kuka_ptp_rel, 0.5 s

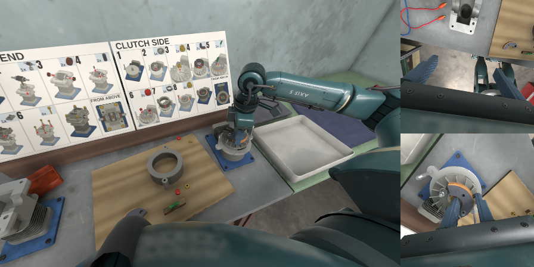R joints 72 65 -72 116 -96 94 -11, 402 -286 927, 0 1 -100, -87 49 0, 32. L joints 126 78 -90 123 -63 114 -129, 299 330 1127, 0 0 -100, 0 -100 0, 110. Torso joints 379. Base. Camera 105 -30 1310, 66 -27 -70, -37 -93 0

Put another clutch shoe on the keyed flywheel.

R: PTP_REL {A1 5.80, A2 -5.90, A3 -0.33, A4 3.09, A5 4.03, A6 4.53, A7 3.54}
R: GRIP(30.8)
L: PTP_REL {A1 0.10, A2 -0.10, A3 0.07, A4 -0.20, A5 0.11, A6 0.16, A7 -0.03}
SET_torso({t1 -1.3})
